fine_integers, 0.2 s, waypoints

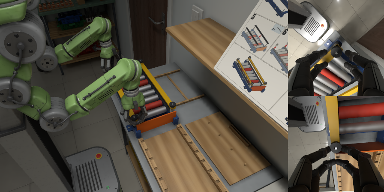R 354 -222 109, 0 -7 -100, 100 -6 0, 22, tips 17 -19 146, 18 19 146, -18 5 142, -18 -6 142. L 369 185 109, 4 -5 -100, 73 69 0, 45, tips 19 30 146, 18 -31 147, -18 -30 146, -18 30 146. Base. Camera 190 -795 799, 25 69 -68, 92 -38 -5
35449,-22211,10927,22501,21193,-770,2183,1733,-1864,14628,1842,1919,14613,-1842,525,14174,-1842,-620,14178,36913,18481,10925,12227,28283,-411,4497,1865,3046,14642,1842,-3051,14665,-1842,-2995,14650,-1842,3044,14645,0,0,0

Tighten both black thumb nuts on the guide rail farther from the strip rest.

35533,-21912,10906,22541,21199,-711,736,1733,-1464,14528,1742,1319,14413,-1842,325,14074,-1842,-420,14078,36907,18510,10964,12225,28281,-429,5910,1865,3946,14642,1842,-3951,14665,-1842,-3895,14650,-1842,3944,14645,22,-2,4
